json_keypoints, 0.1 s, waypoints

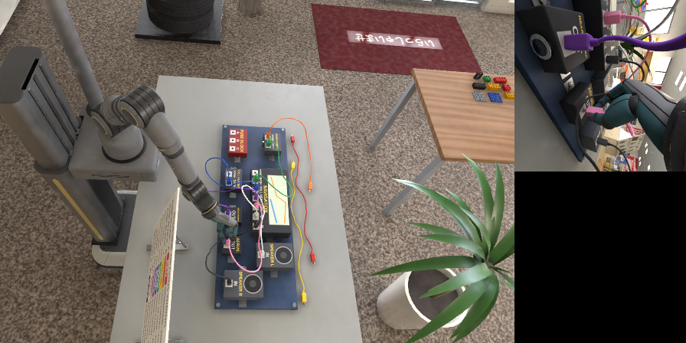R 434 -312 69, 3 -65 -76, 100 1 3, 1, tips 11 30 104, 13 50 105, 6 38 53. Base. Camera 409 -710 1184, 10 52 -85, 99 -1 11
{"arm": {"points": [430.3, -234.5, 160.1, 423.6, -312.6, 68.6, 444.7, -312.3, 69.3], "thumb": [11.2, 30.2, 103.8], "index": [13.1, 50.2, 105.0], "middle": [5.8, 37.6, 52.6]}, "base": [0.0, 0.0, 0.000]}

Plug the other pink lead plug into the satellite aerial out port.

{"arm": {"points": [427.4, -234.0, 150.0, 420.6, -313.1, 59.5, 440.6, -312.9, 60.0], "thumb": [16.7, 60.7, 87.3], "index": [19.6, 19.7, 87.5], "middle": [5.8, 37.1, 53.3]}, "base": [-0.5, -0.5, 0.000]}
